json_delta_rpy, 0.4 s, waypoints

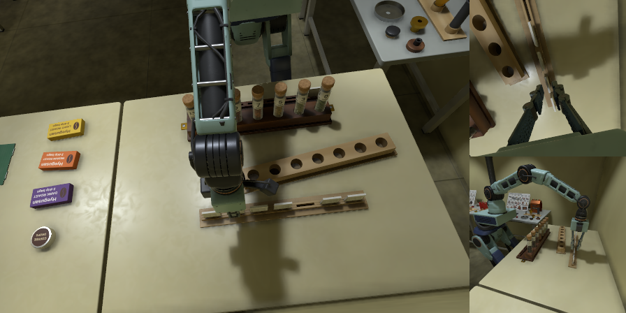R 685 -113 92, 0 0 -100, 100 -1 0, 23. Base. Camera 868 -79 728, -44 -3 -90, 10 99 -8

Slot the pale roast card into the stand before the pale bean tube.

{"arm": {"position": {"x": -0.5, "y": -0.2, "z": -36.3}}, "base": {"forward": 0.0, "left": 0.1, "turn_left": 0.0}}
